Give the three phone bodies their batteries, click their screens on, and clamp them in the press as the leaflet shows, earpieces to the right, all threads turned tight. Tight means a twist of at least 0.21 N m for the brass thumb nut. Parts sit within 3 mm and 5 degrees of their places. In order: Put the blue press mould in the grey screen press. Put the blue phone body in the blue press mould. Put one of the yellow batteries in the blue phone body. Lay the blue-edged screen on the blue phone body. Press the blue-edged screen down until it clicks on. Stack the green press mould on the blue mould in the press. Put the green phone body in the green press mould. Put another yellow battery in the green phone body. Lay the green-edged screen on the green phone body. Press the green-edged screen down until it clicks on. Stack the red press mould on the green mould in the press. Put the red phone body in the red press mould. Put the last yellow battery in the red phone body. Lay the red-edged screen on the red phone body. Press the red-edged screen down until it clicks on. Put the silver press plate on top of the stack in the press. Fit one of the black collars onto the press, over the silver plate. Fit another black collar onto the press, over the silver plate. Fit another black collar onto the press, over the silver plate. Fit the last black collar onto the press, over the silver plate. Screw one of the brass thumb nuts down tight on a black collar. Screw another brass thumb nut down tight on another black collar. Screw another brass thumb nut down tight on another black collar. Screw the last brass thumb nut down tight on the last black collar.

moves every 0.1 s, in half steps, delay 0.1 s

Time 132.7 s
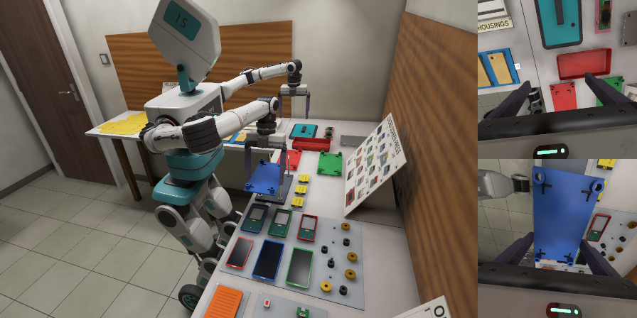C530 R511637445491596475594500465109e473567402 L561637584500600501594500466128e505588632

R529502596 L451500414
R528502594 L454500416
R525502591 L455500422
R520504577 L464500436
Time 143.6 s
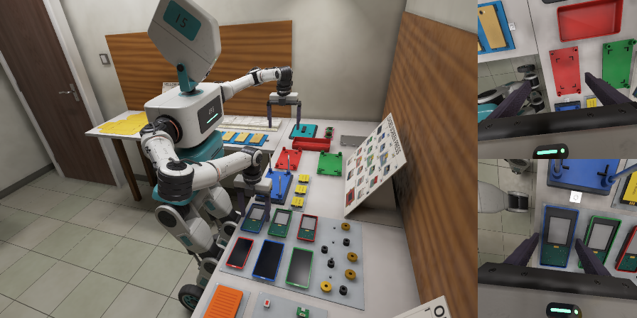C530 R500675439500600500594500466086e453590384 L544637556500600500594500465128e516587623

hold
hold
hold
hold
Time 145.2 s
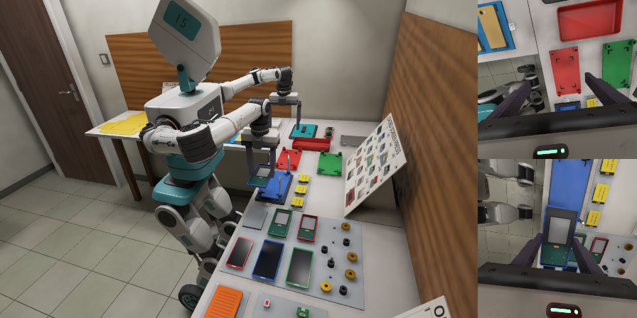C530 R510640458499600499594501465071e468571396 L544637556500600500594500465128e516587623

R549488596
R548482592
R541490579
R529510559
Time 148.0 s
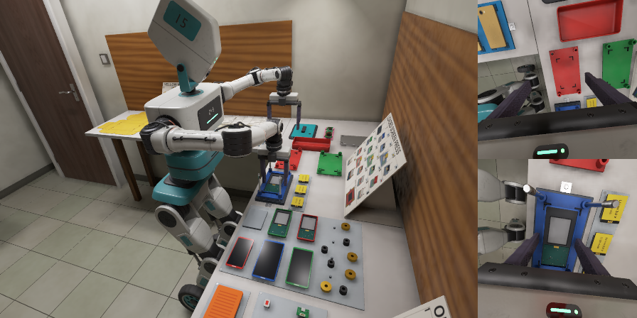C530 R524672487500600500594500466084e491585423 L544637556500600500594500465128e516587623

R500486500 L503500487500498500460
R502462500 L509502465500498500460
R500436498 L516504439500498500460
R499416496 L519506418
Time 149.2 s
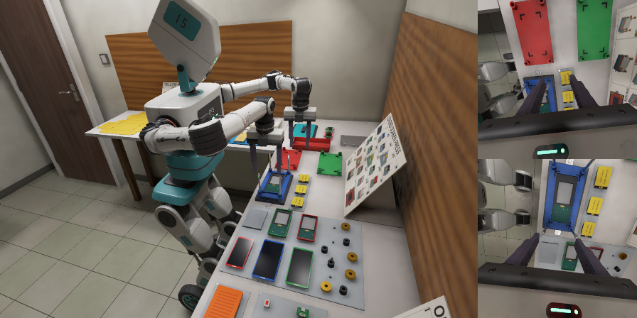C530 R514641463501600500594500466084e474570402 L556642509500600500595500470058e538585583

R460492406 L515572446500498498500
R460494408 L510586469
R460492408 L503582487
R460492408 L502564498
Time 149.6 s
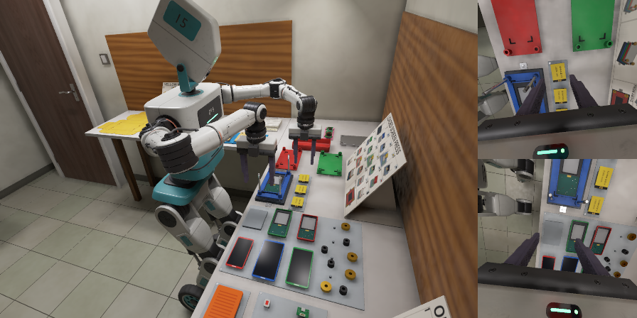C530 R505639443500600500594500466084e457572388 L558658498500600501596500471058e540591571

R461492410e415512465 L500540500
R461494412e416516471 L500518502
R465496424e426514479
R473496440e446514487
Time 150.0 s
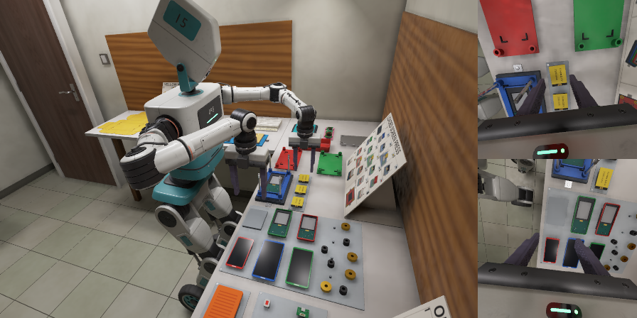C530 R497638423501600501594500466084e438576380 L558665498501600500596500471058e539596571

R484496464e470508494
R493500485
hold
R500500500500502500500
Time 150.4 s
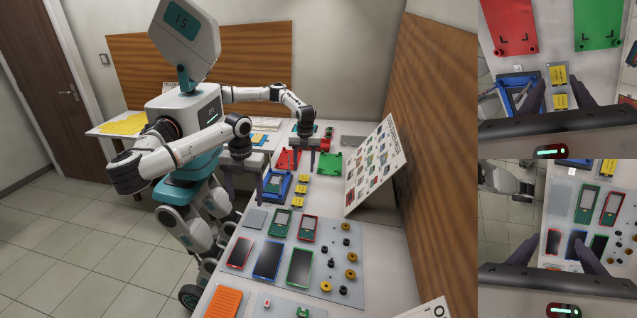C530 R493637417500600500594500466084e430578378 L558665498501600500596499471058e539596571

hold
hold
L504514499
L506528499e499510496
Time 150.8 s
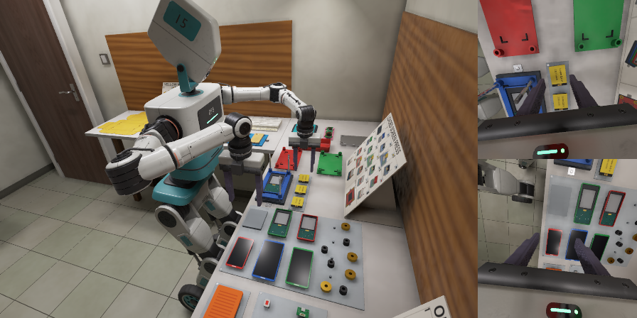C530 R493637417500600500594500466084e429578378 L558665498501600500596499471058e539596571

L504536499e499512496
L502534498e499512496
R500500500 L500532500e499516496
L500526500498500500500e498514502
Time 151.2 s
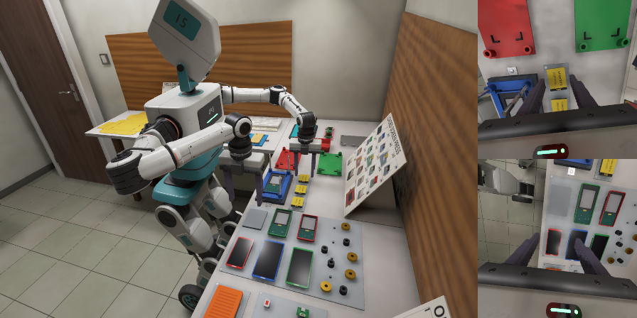C530 R493637417500600500594500466084e429578378 L559673498501600500596500471058e539599570

L500516500e500506500
L500506500500500500500
hold
L500500500
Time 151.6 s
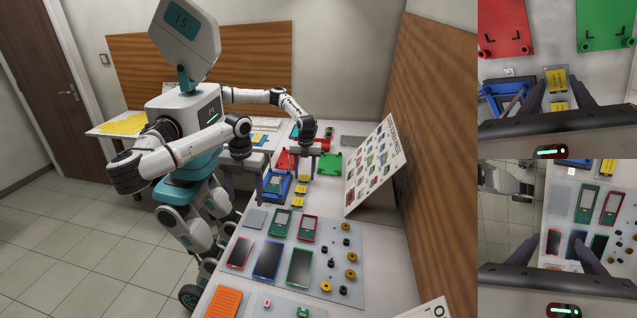C530 R493637417500600500594500466084e430578378 L559675498500600500596500471058e539600570

L500500500500500500471
hold
L500500500
hold
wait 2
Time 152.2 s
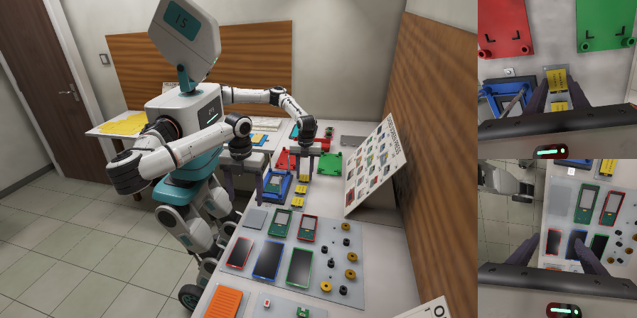C530 R494637417500600500594500466084e430578378 L559675498500600500596500471043e539600570

L500496500
L500474500
L500446500
L500420500
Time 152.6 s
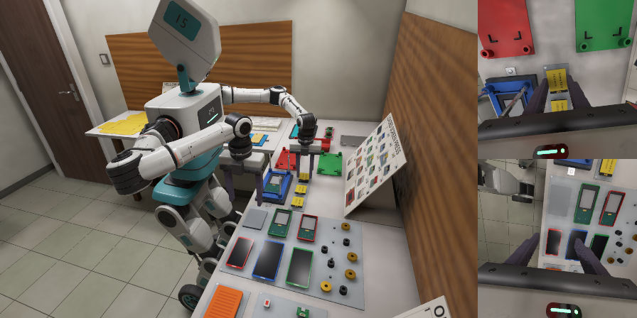C530 R494637417500600500594500466084e430578378 L559673498500600500596500471043e539599570

L496404499
L481398498
L466404495500502502500e500452498
L447422491500504502500e499458494
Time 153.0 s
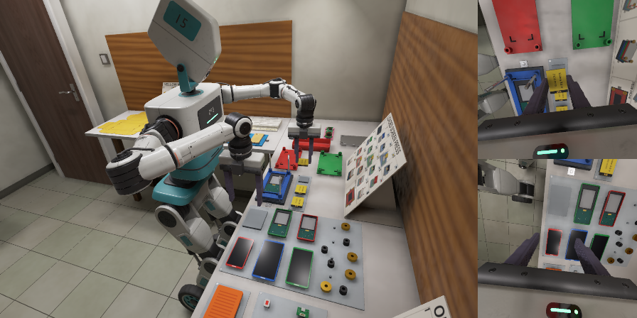C530 R494637417500600500594500466084e430578378 L556651498501600500596499471043e540591571

L430446488500504500500e498470492
L416482487502504500500e499488494
L407510485500504502500
L413540486500504502500
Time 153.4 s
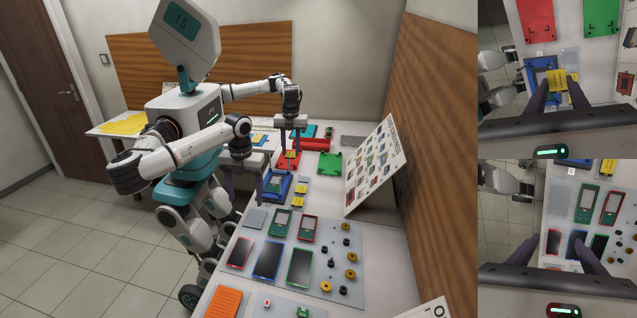C530 R493637417500600500594500466084e430578378 L540642495501600500595499468043e539584570

L428560487500504502500
L453580492
L479590496
L494578499
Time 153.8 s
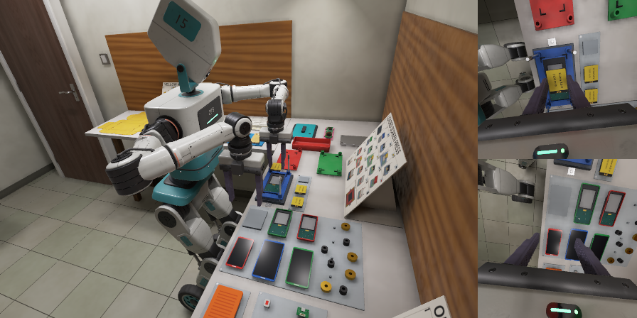C530 R493637417500600500594500466084e430578378 L527657493500600500594500466043e540590567

L498556500
L500528500
L500510500
Le500494502
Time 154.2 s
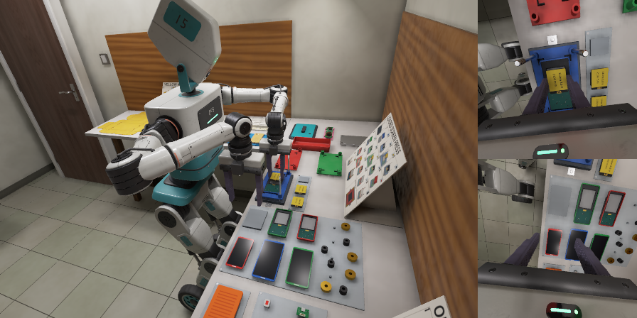C530 R494637417500600500594500466084e430578378 L527667493500600500594500466043e539597567

hold
hold
L500506500
L498512500
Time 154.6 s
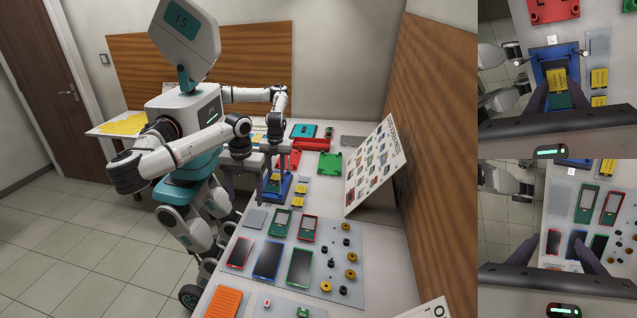C530 R494637417500600500594500466084e430578378 L527667493500600500594500466043e539597567

L498514500
L500514500
hold
L500502500500498500510
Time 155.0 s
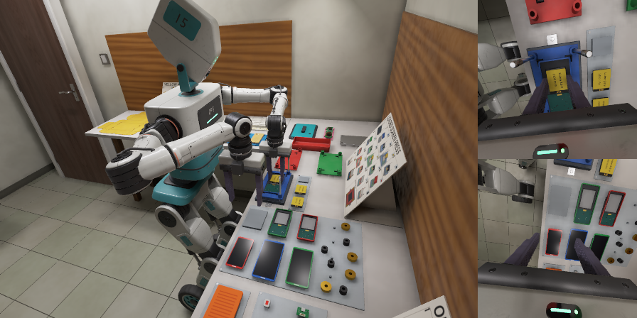C530 R493637417500600500594500466084e430578378 L526670493500600500594500466043e539598567

L500500500500498500509
L500500500500500500500
hold
hold
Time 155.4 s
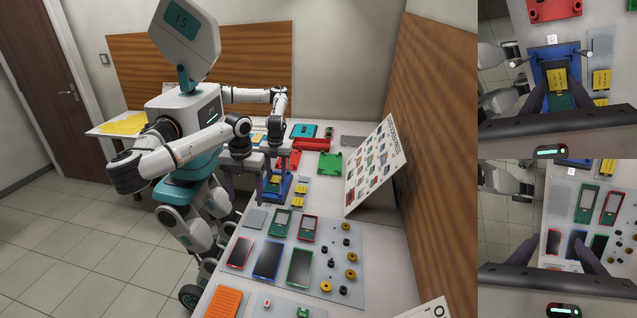C530 R493637417500600500594500466084e430578378 L526670493500600500594500467053e539598567

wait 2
L500494500
L500490500500500500467
L500492500
hold
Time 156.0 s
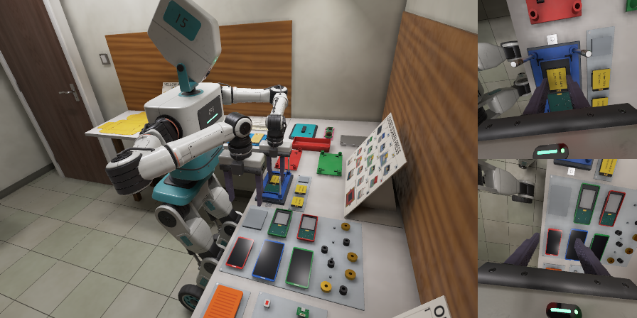C530 R494637417500600500594500466084e430578378 L526669493500600500594500466031e539598567

hold
hold
L500504500
L500510500
L500512500
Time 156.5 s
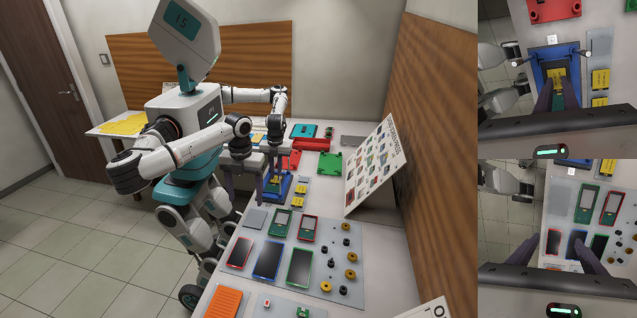C530 R493637417500600500594500466084e430578378 L526669493500600500594500466019e539598567

L500508500
L500504500
hold
hold
R508512478500500500503 L504480499
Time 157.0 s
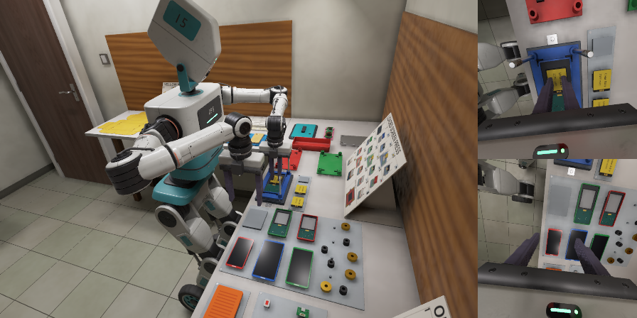C530 R493637417500600500594500466084e430578378 L526670493500600500594500466019e539599567

R512526452 L514460497
R516538429 L537458490498500500500
R519546414 L562470483494500501500
R522550410 L586480480495500503500
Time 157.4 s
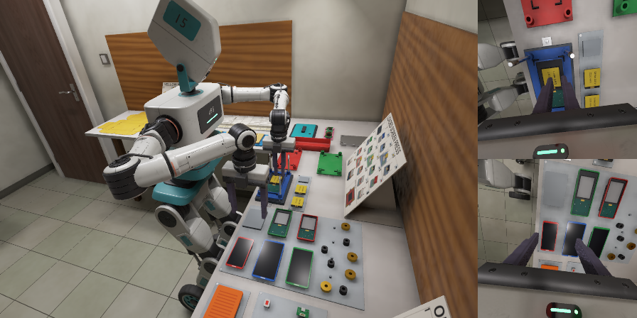C530 R496642408500600500594500466087e427581377 L530664492500600499594500466019e540596567

R523548407 L599482477493500504540e500490492
R524548409 L603484476492500502540e500490482
R521546414 L604484478492500500540e499494478
R516536431 L604488488492500500540e499498478
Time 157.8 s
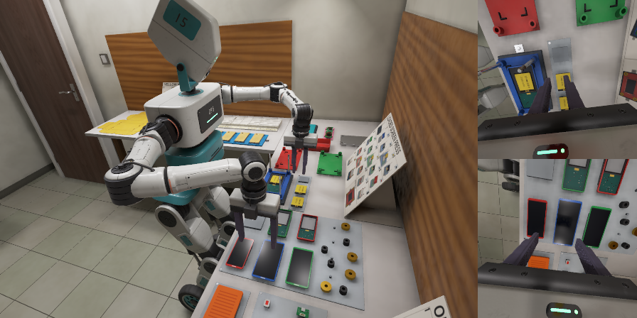C530 R501654386500600501594501466087e426585377 L553660486497600494594501466040e540594565

R512526450 L605492502490500502540e499498486
R507514474 L600498526490500502540
L592504548490500500540
L574512570490500500540
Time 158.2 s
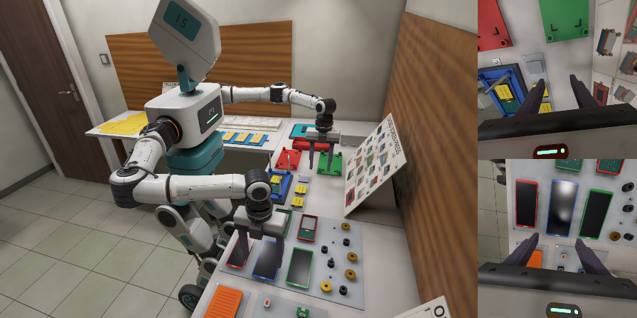C530 R503659376500600501594500466087e428587377 L575658489494599487594501466063e539594561

L559518586492498502540
L550522592492498502526
L544522591492500502500
L540522592492500502500e495506554
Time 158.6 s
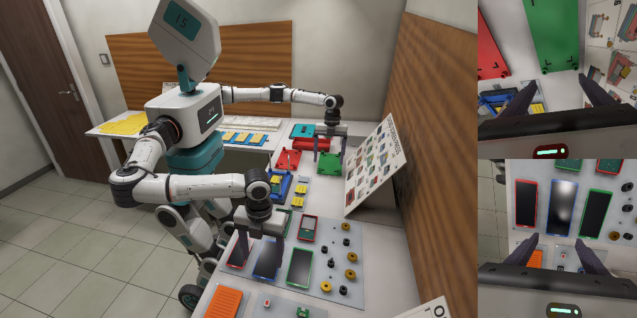C530 R503659377500600500594500466087e428586377 L588662508493598481594500467099e539597572

L539520588494500501500
L532516573496500501500
L521512551496500501500
L512506526
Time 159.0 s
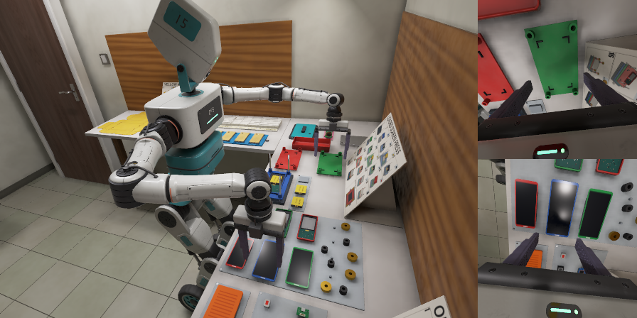C530 R503659377500600500594500466087e428587377 L595666525491597476594500466121e538599581

L504502507
hold
hold
R502526500
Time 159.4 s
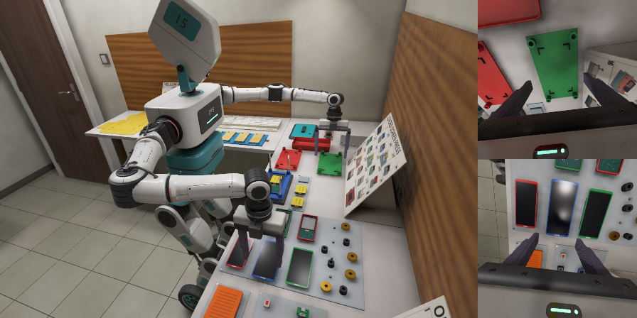C530 R503659377500600500594500466087e428587377 L596667527491597476594500466121e538600583

R502552500
R502562500e508510500
R502556500e508508500
R500550500
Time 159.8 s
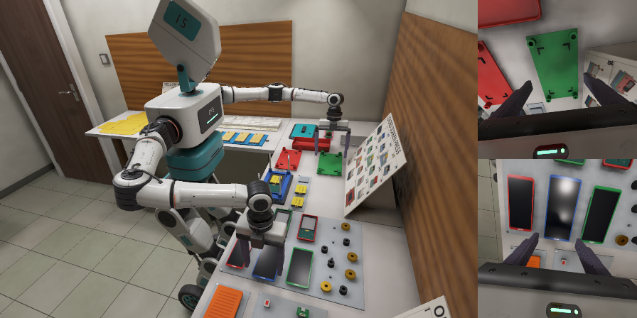C530 R503669377500600500594500466087e429589377 L596667527491597476594500466121e538599583

R500542500
R500524500
hold
hold
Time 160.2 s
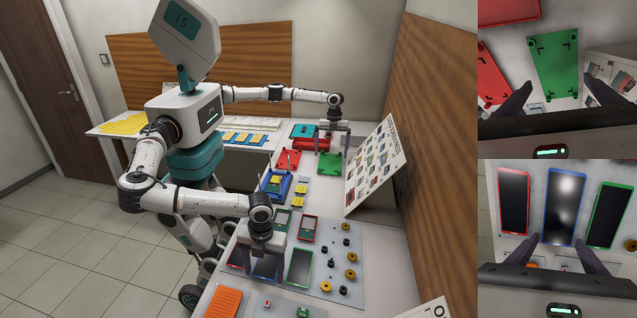C530 R503676377500600500594500466087e431591377 L596667527491597476594500466121e538599583

R500498500500500500470
hold
hold
hold
hold
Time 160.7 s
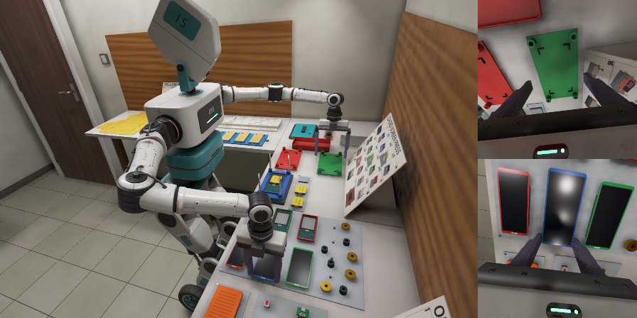C530 R503676377500600500594500466071e430591377 L596667527491597476594500466121e538599583

hold
R500496500
R500474502
R502450510
R505440536
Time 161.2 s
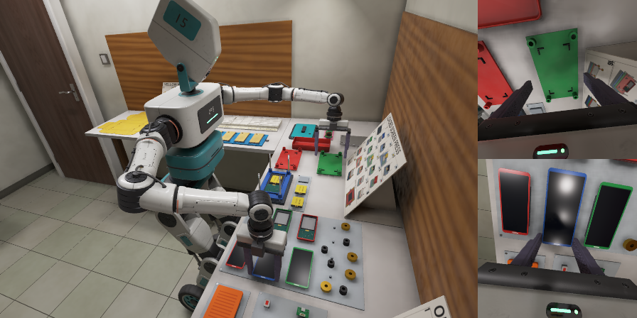C530 R503675377500600500594500466071e430590377 L596667527491597476594500466121e538599583

R511440561
R513444579
R515444589e524474505
R514444593
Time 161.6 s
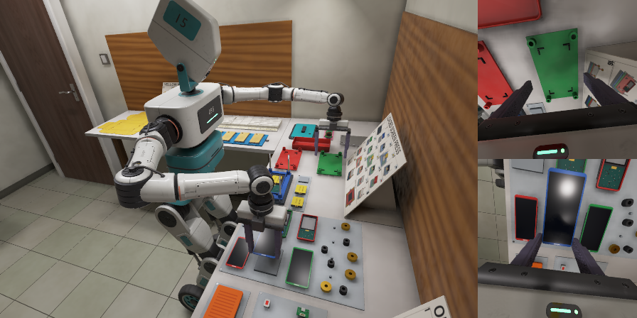C530 R505661388500600500594500466071e431587377 L596667527491597476594500466121e538599583

R514444595
R516448595
R516452597
R517458601
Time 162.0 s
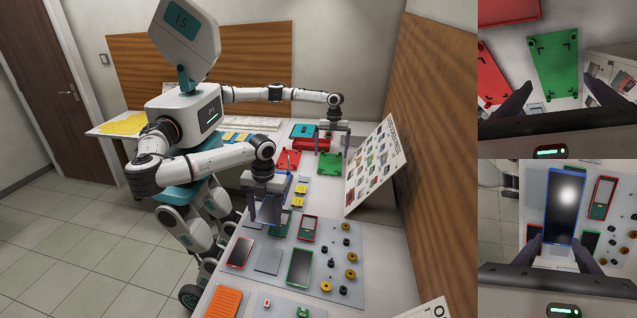C530 R508650406500600500594500466071e440581380 L596667527491597476594500466121e538599583

R518464603e561468528
R516472605
R517480607
R519488608
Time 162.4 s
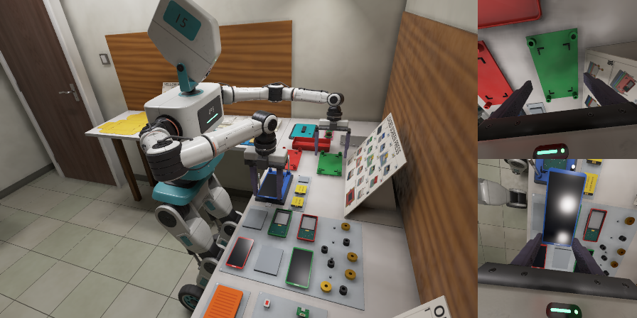C530 R512642428500600500594500466071e453575386 L596667527491597476594500466121e538599583

R519494608
R517498609e570482559
R517500607e564482562
R516506595
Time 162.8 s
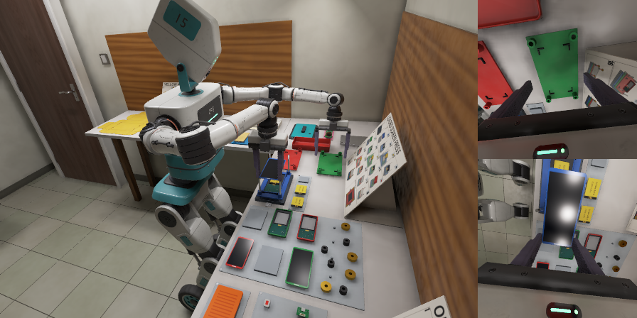C530 R516639452499600500594500465071e469571397 L596667527491597476594500466121e538599583

R512518577
R508544549
R505570523
R502590508
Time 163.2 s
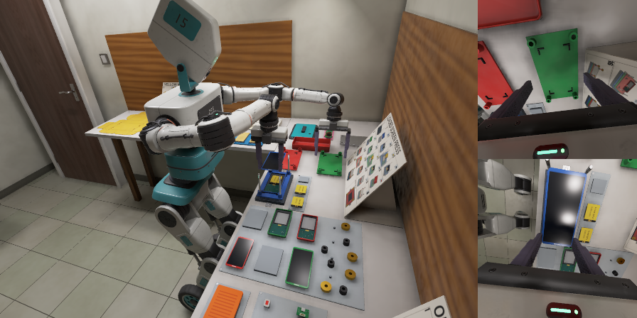C530 R519644472500600500594500466071e480571408 L596667527491597476594500466121e538599583

R500598500
R500584500
R500558500
R500530500
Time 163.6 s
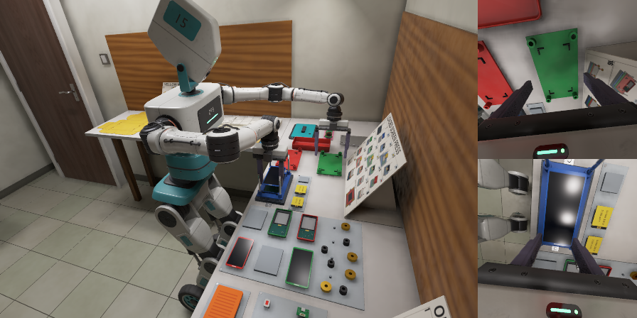C530 R519664473499600500594501466071e483581409 L596667527491597476594500466121e538599583

hold
hold
hold
R500504498
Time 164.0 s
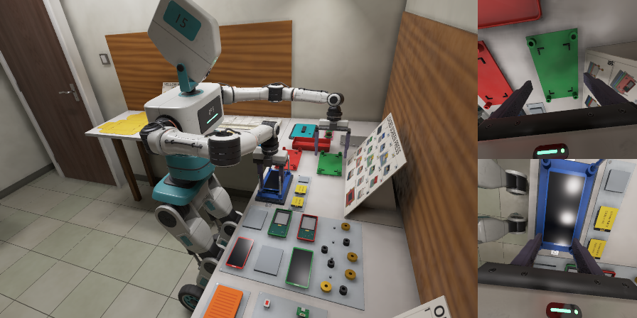C530 R519668473500600500594500466071e483584409 L596667527491597476594500466121e538599583

R498510498500502500500
R498514498
R500512498
hold
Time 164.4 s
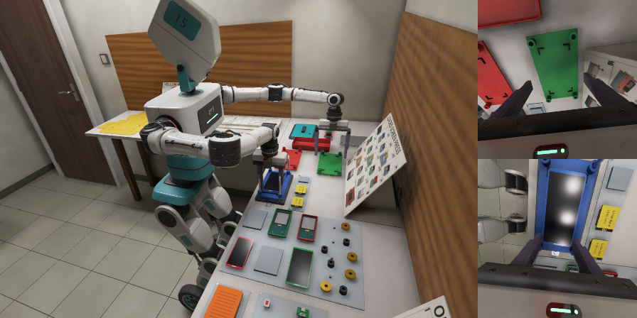C530 R519670473500600500594500465071e483584409 L596667527491597476594500466121e538599583

R500502500
hold
hold
R500502500500500500513
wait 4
